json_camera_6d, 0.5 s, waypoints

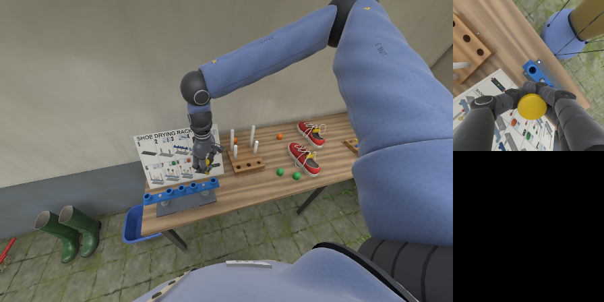R -88 67 681, -1 69 73, -49 63 -60, 0, tips 0 -13 174, 15 -1 174, -15 16 178. Base. Head -10 47. Camera 763, 0 -67 -74
{"arm": {"position": [-0.088, 0.067, 0.681], "rotation": [0.871, 0.362, -0.333, -0.492, 0.630, -0.601], "gripper": 0.000, "thumb": [0.000, -0.013, 0.174], "index": [0.015, -0.001, 0.174], "middle": [-0.015, 0.016, 0.178]}, "base": [0.000, 0.000, 0.000], "head": [-0.169, 0.827]}

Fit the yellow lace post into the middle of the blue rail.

{"arm": {"position": [-0.195, 0.112, 0.640], "rotation": [0.873, 0.361, -0.327, -0.487, 0.619, -0.617], "gripper": 0.000, "thumb": [0.000, 0.015, 0.158], "index": [0.015, 0.000, 0.175], "middle": [-0.015, -0.020, 0.158]}, "base": [0.000, 0.000, 0.000], "head": [-0.168, 0.826]}
